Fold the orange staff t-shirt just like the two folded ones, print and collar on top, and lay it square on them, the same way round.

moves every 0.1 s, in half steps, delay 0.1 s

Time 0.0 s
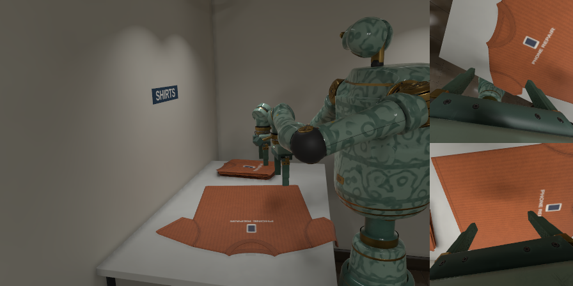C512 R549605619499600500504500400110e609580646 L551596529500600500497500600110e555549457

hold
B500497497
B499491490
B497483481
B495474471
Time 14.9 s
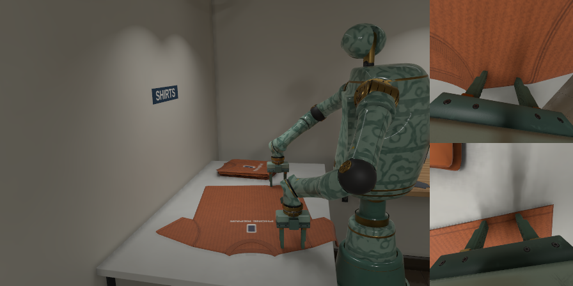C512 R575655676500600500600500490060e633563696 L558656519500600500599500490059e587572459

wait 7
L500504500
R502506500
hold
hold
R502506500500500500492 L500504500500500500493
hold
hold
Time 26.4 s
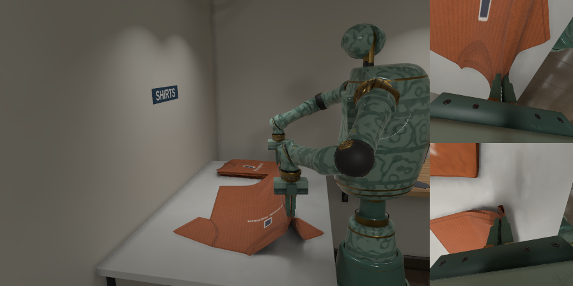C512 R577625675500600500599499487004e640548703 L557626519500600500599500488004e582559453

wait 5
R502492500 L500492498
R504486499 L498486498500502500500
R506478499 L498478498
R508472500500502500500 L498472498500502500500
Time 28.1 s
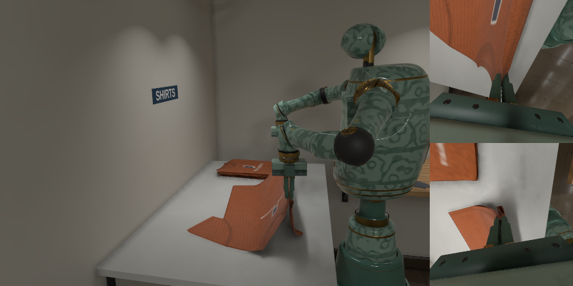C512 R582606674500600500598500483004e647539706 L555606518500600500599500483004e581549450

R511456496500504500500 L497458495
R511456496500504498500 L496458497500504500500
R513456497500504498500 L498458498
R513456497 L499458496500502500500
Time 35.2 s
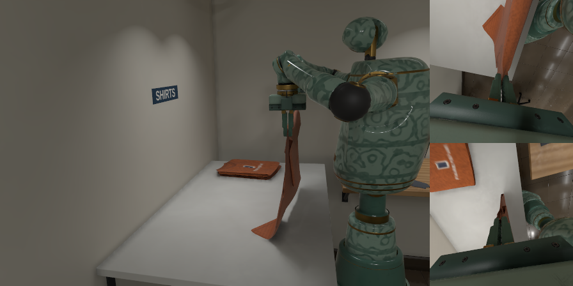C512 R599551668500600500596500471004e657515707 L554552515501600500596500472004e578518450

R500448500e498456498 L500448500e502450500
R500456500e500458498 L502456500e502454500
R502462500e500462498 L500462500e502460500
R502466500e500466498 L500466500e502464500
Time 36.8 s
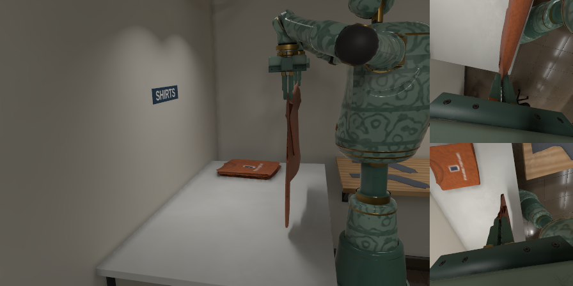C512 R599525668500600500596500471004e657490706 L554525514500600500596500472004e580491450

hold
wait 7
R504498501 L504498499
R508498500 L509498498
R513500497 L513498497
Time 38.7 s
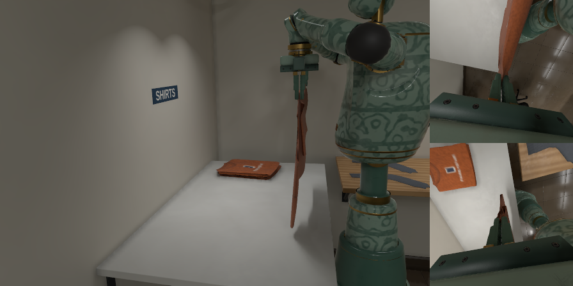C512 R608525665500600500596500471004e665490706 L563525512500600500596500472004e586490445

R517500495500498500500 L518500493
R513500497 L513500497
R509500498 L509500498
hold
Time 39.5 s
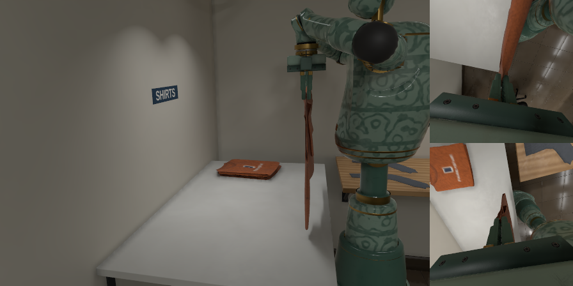C512 R611526664500600500596500472004e667490706 L567526511500600500596499472004e587490445

R487512505 L487512503
R483516505 L483516505
R480520506 L478520506
R476524507 L474524507
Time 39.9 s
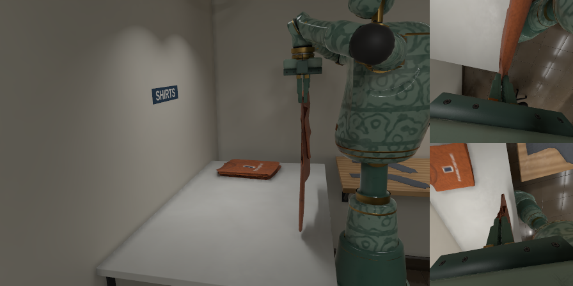C512 R608529665500600500596500472004e665491706 L563529512501600499596499472004e585492446

R474526509500500500500 L474526507
R472526509 L472526507
R472526509 L472526509
R472526509 L472526509
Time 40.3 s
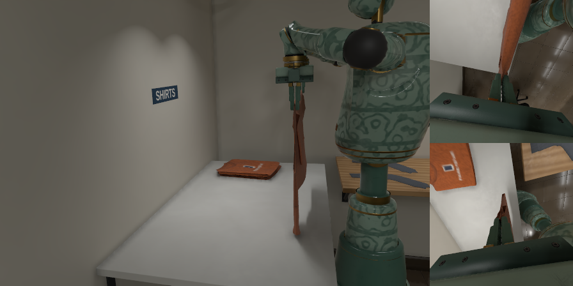C512 R602535667501600500596499472004e661493706 L557535514501600499596499472004e582494448

R472528509 L472526509
R471528510 L472526509
R471526510 L470526506
R472526509 L470526506
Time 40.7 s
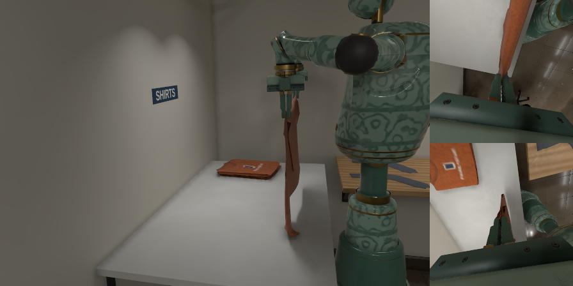C512 R595541669501600500596499472004e656496706 L551542516501600499596499472004e579497450

R472526509 L472526509
R472528509 L472528509
R472528509 L472526509
R472526509 L472526509502500502500
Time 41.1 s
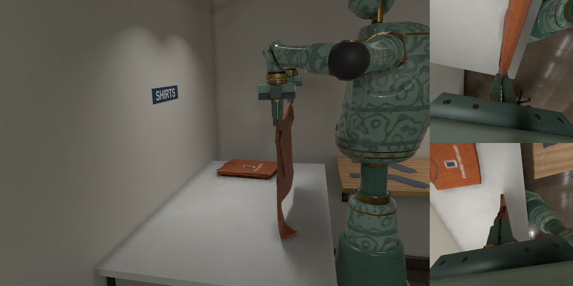C512 R589547671501600500596499472004e652499706 L544548517501600499596499472004e575500453

R472526509 L472526507
R474526509 L472526507
R474526509 L470526508
R471528510 L470526508
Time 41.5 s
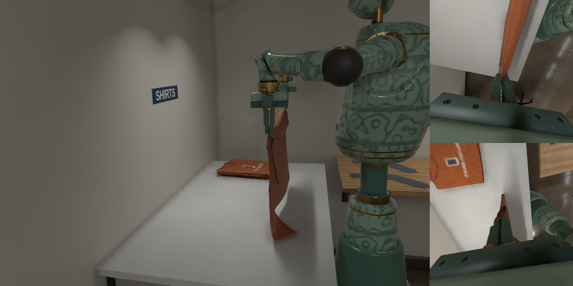C512 R583553673501600500596499472004e647502705 L538554519500600500596500472004e573504457

R472528509 L472526509
R472526509 L472528507
R472526509 L472526507
R474526509 L472526509
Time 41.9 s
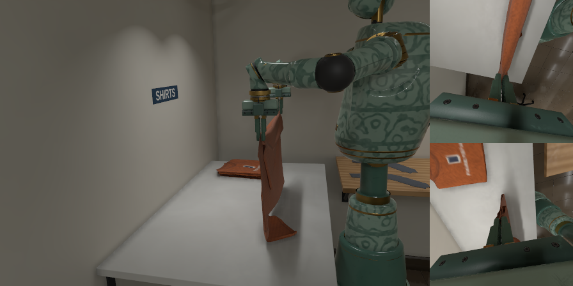C512 R576560675500600499596499472004e642505703 L531560521501600500596499472004e570507460

R474526509 L472526509
R472526509 L472526509
R472528509 L472526507
R472526509 L470526506
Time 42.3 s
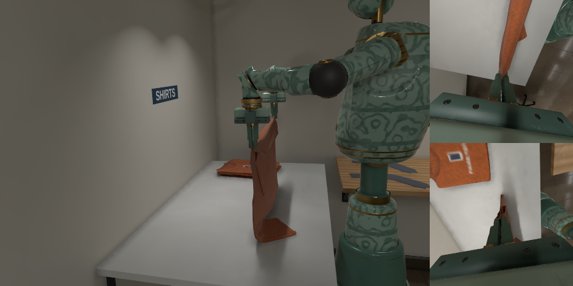C512 R570566676501600499596499472004e637509701 L525567523501600500596499472004e567511465

R474526509 L472526509
R473526511 L472526509
R472526509 L472526509
R472528509 L472526507
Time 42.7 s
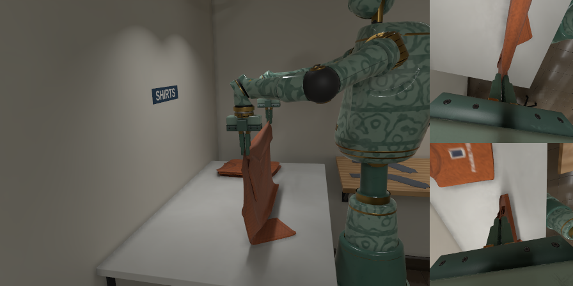C512 R563572678500600499596499472004e632512698 L519573525501600500596499472004e564514470

R474528509 L470526506
R474526509 L472526509
R472526509 L472526509
R472526509 L472526507
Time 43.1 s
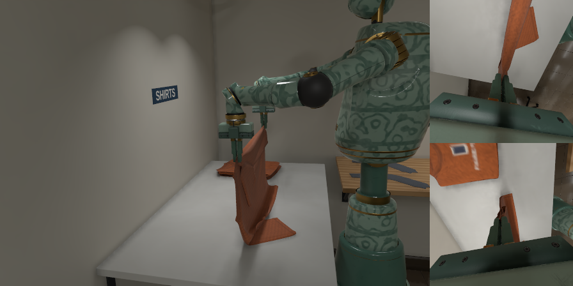C512 R557578680500600499596499472004e627516695 L512579527501600500596499472004e562518476

R474528509 L472526507
R474526509502500500500 L472526507
R472526509 L472526509
R476524509 L474524507
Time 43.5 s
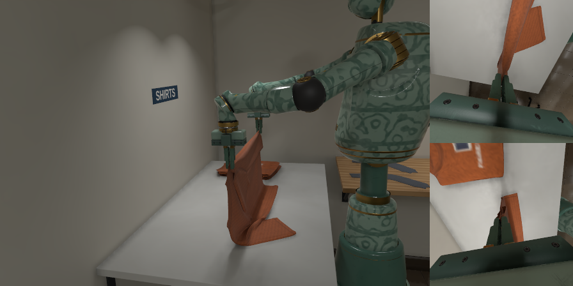C512 R551585682501600500596499472004e621519690 L506585528501600500596499472004e560521483

R480520508 L476520505499502504500
R483516505 L481514504
R487512503 L485512503
R491508504 L489510502
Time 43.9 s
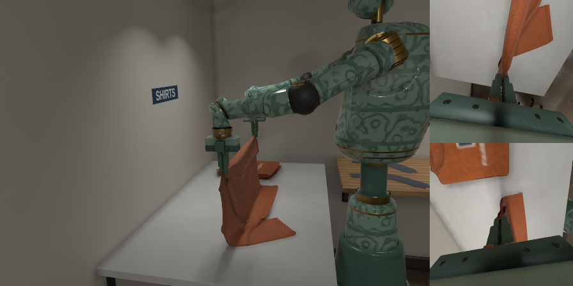C512 R546589683501600500596499472004e617521686 L501590530500600500596500472004e559523488

R493506503 L493506503
R498504502
R500500500
L500498498
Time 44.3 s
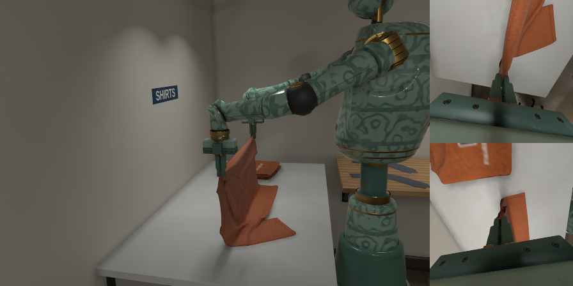C512 R544591684500600500596500472004e616522685 L500591530500600500596500472004e558523489

hold
hold
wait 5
R504500499 L504502499
R508504500 L509504498
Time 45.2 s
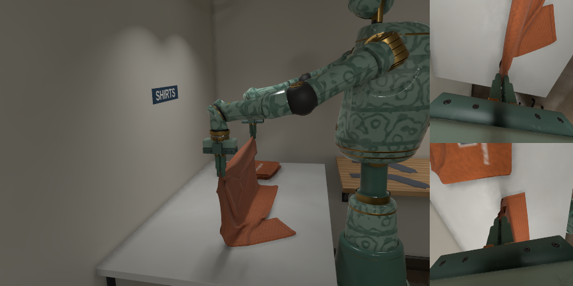C512 R544591684500600500596500472004e616522686 L500591530500600500596500472004e558523489

R513506498502500502500 L513506495500500502500
R517506495 L515506495
R522508494501500504500 L520510494502500502500
R522512494 L524512493502500502500
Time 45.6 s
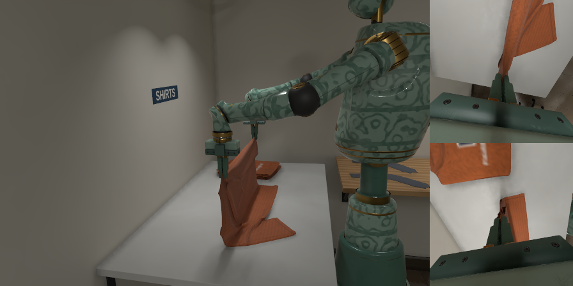C512 R547592683499600501596501472004e620523688 L502593530498600500596502472004e560524485

R526514493501502504500 L528514491501500504500
R530516492501502506500 L531518490503500505500
R530520492501500506500 L528520491503500505500
R528524493503500507500 L528524493503500507500
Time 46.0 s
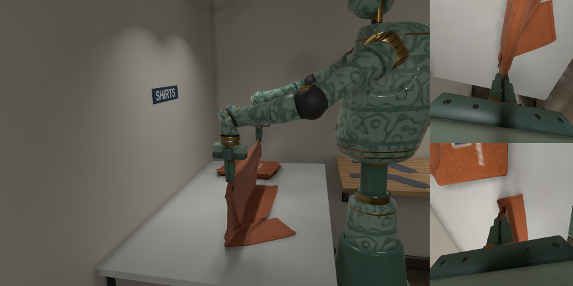C512 R553596681495600501596505472004e627524691 L508597528495600502596505472004e564526479

R526526495503500507500 L526526493502500509500
R524524493502500509500 L524526493502500509500
R526524493502500509500 L524524491503500507500
R526524493501500506500e527502510 L526524493503500507500
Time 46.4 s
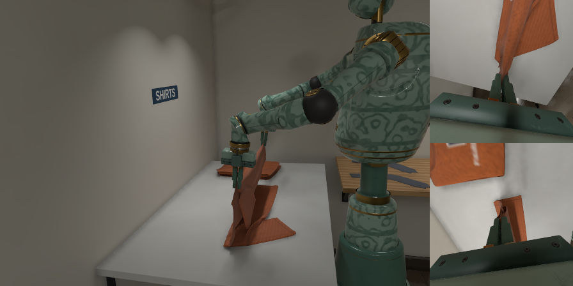C512 R558602680489599503595511472004e633527694 L514603526489599503595511472004e568529473

R526524493501500506500e525500509 L526524493503500507500
R526526493502500509500 L526526493503500507500
R526524495502500509500 L526526491502500509500
R526524493503500507500 L526524491502500509500
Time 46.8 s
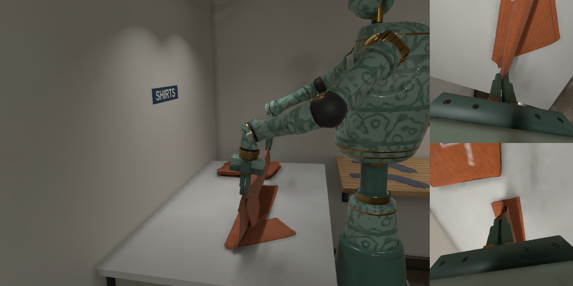C512 R564607678483599504594517472004e639527695 L519608525484599505595517473004e573531469

R526524493503500507500 L526524493503500507500
R524526493502500509500 L526524493503500507500
R526526493502500509500 L526526493500500508500
R526524493503500507500 L526526493502500509500
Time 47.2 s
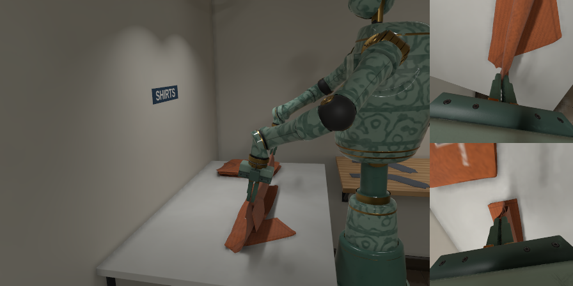C512 R569613677478597506593523472004e644529696 L525614523478597506594522473004e577532466

R526524493502500509500 L524524493502500509500
R526524493502500509500 L524524493502500509500
R526526493502500509500 L524526493502500509500
R524526495502500509500 L526524493502500509500
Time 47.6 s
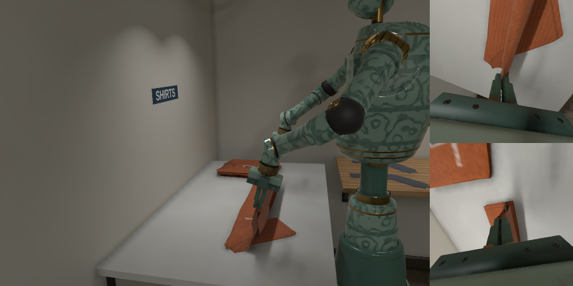C512 R575619675472596508592529473004e649531696 L530620522472596508592529474004e581534463

R524524493502500509500 L524524493502500509500
R524524493502500509500 L524524493502500509500
R524524493504500509500 L526524493502500509500
R526524493504500509500 L526524493502500509500
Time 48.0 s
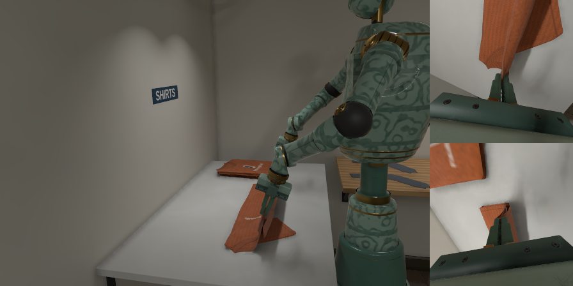C512 R580625674466594509590535473004e654534695 L535625520466594509590535474004e586537461

R526526493502500509500 L524526493502500509500
R526526493502500509500 L524526493502500509500
R526524493502500509500 L524524493504500509500
R526524493502500509500 L524524493504500509500
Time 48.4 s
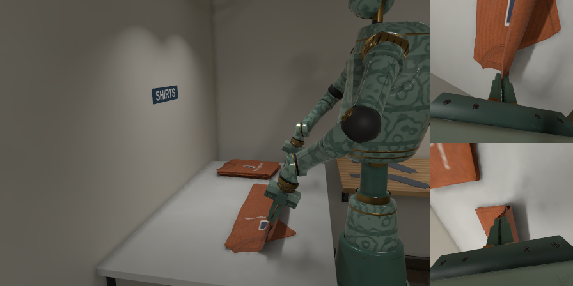C512 R585630672460591512587541474004e658536694 L540631519461591511588541475004e591539460

R524526493502500509500 L526524491502500509500
R524526493502500509500 L526524493502500509500
R526524493502500509500 L524524493502500509500
R526524493504500509500 L524524493502500509500
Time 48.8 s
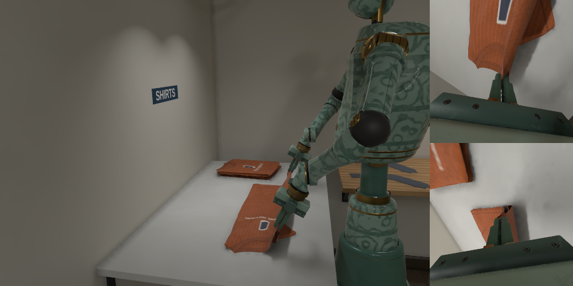C512 R591636670455588513585547475004e663540691 L546637517455588513585547476004e596543459

R526524495504500509500 L524524493502500509500
R526524493502500509500 L524524493502500511500
R524524493502500511500 L524524493504500511500
R524524493504500511500 L526524493504500509500
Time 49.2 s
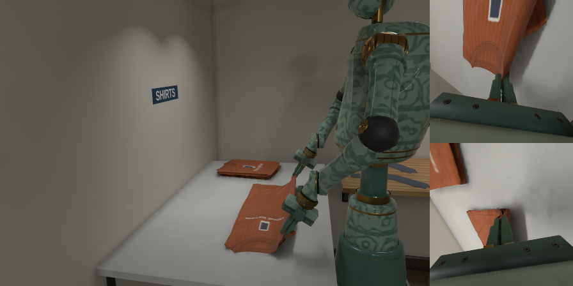C512 R596641669449585515581553476004e668544688 L551642515449585515581553476004e602546459

R526524493504500509500 L524524493502500509500e525516505
R526524493502500509500 L524524493502500511500e525516507
R528522493502500509500 L526522493502500509500
R530518492503500507500 L530518492503500507500
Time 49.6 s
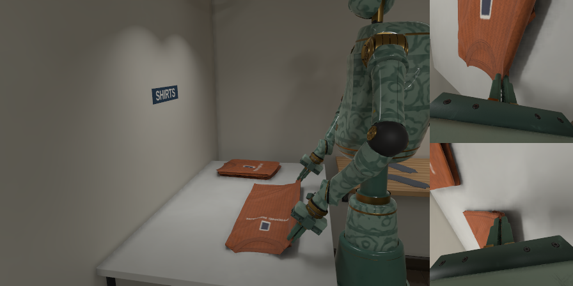C512 R601647667443581516577559477004e673548683 L557648514443581517578559477004e608550460

R528514491503500507500 L528514491503500507500
R526512491 L526512493501500506500
R522508494501500504500 L520508494
R517506495 L515506495502500502500
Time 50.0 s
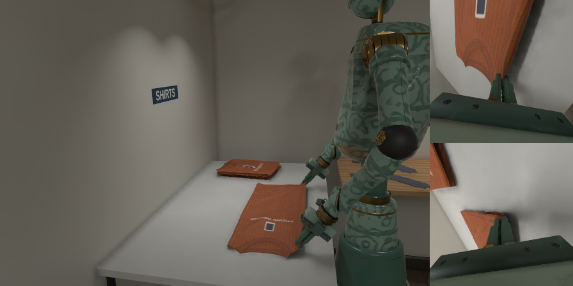C512 R607650666440578517575563478004e678550680 L563651512440578518575563478004e613551461

R513506497502500502500 L513506497502500502500
R509504498502500502500 L509504498
L504502499500498502500
R502500500
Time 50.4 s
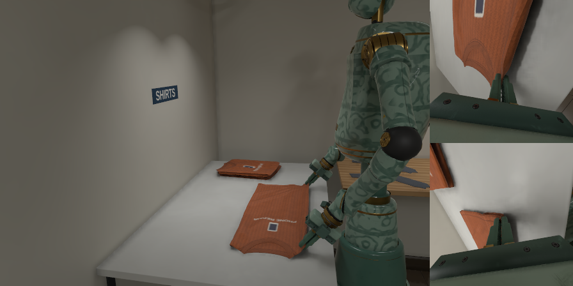C512 R610651665438577518574564478004e679550679 L565652511439577518574564479004e615552461

hold
hold
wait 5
R501498496 L504498501
R501498494500500500518 L505500503500502502518
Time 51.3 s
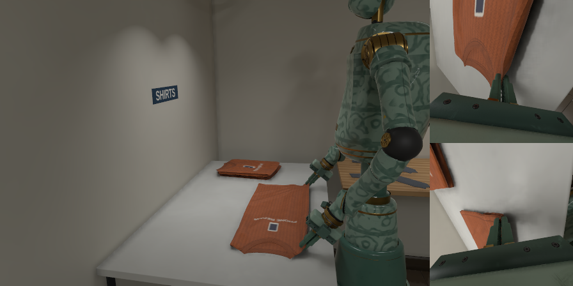C512 R610651665438577518574564478004e679550679 L565652511439577517574564479004e616552461

R501500494 L505500503
R503498496 L504498501
R502498498
L502498500
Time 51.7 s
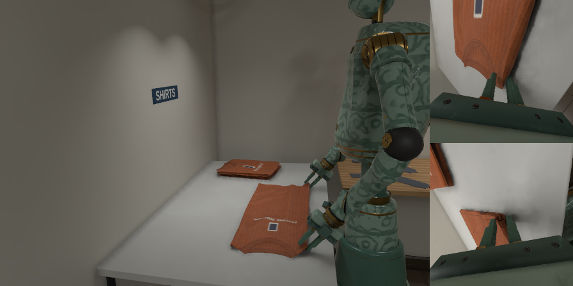C512 R610651664438577518574564478022e680550679 L566652512438576518573564478022e616552461

R509498498 L509498498
R517496495 L517496495
R524492493e511492506 L526492493
R528488491e513488509 L530488492
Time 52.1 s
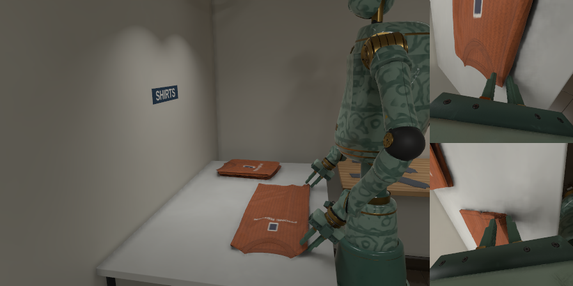C512 R613650663438577518574564478022e681549679 L569651511438577518573564478022e618551460

R533482490 L533482490
R533478490500500500508 L533478490500500498508
R528468491499500496500 L528470491499500494500
R522460494496500489510 L520460492498500489516
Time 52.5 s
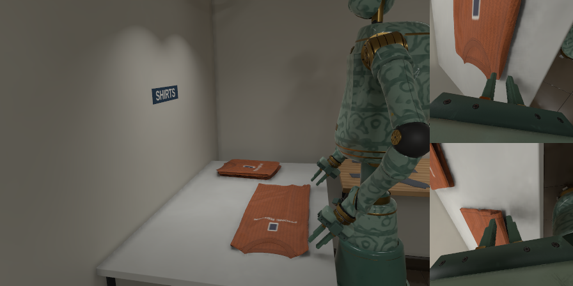C512 R620646661439577518574564478030e685545682 L576647509439577518574563478030e620547455

R508454500495500483500 L509454498495500483500
R496452501495500476510 L496450501493500476510
R485452503493500474500 L485452503491500474500
R481456504491500476500 L483458505493500476500
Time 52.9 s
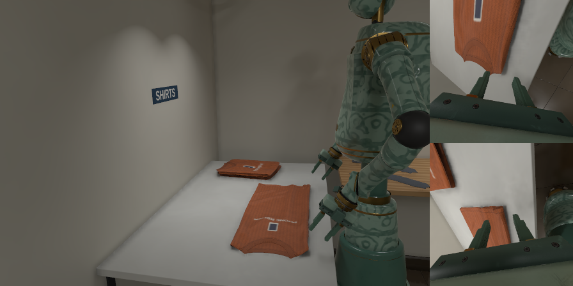C512 R621636661451586515582551476050e682536691 L577637509451586514582551476049e613538449

R487474503495500485500 L489474504495500485500
R494492501499500494500
R498498500 L500498500
hold
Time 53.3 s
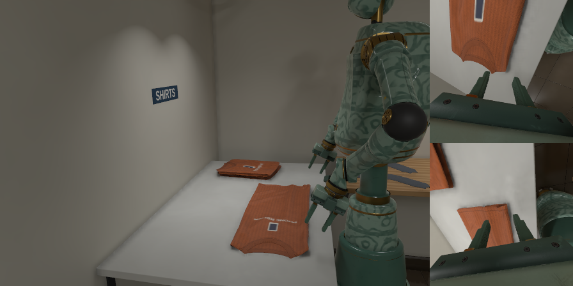C512 R619631661459591512587542475050e680533693 L575632509459591512587543475049e609536448

hold
R493498496500496498500 L499496506500496498500
R484494491498492498503 L500494510501494496503
R475490485499488496500 L501490516501490494500
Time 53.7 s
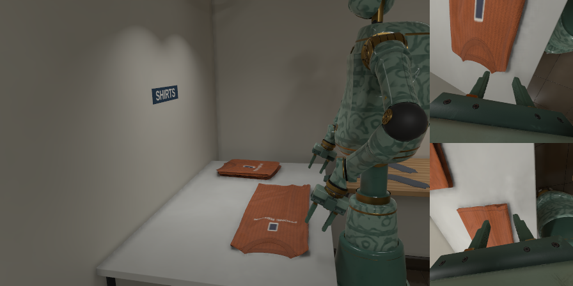C512 R618631661460591511588542477050e678533693 L575632510460591511588542476050e609536449

R467486481501486494500 L501486523501484494500
R456484477502482492500 L500482531502480492500
R448482473500476490503 L501480535500476490503
R447480471500474490500 L501480537500476490500
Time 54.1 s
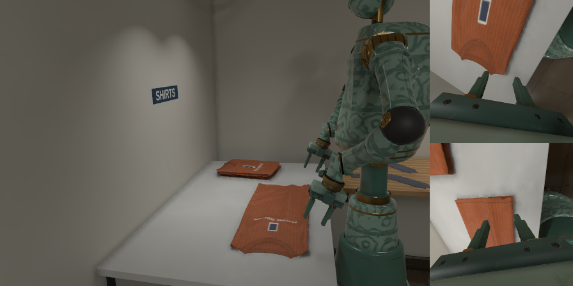C512 R610628656463593507592537488056e672535693 L575628515464593507592537488055e609541452

R445478470500476490500 L501478537500476490500
R447480469500476490500 L501478535500476490500e494528527
R447480471500476490504 L501478535500476490504e494530529
R447478471500476490500 L503480535500476490500e498532532
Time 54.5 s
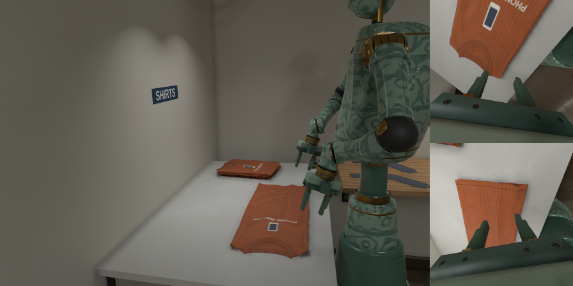C512 R598623650470595500595530506060e661538692 L575624524470595501595530506059e608547458

R447480471502476490500 L503480537502476490500
R447480471502476490500 L501478537502474490500
R447478471500476490504 L501478537500474490504
R447478471500476490500 L503480537500476490500
